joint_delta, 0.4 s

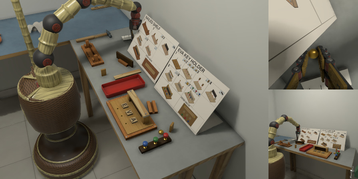R joints -10 27 26 64 0 62 -55, 718 130 25, 0 1 -100, -90 43 0, 24. Torso joints 101. Base. Camera 14 -1397 1073, 30 67 -68, 91 -42 0

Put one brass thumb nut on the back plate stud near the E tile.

R503421507549502475484476 B500500500
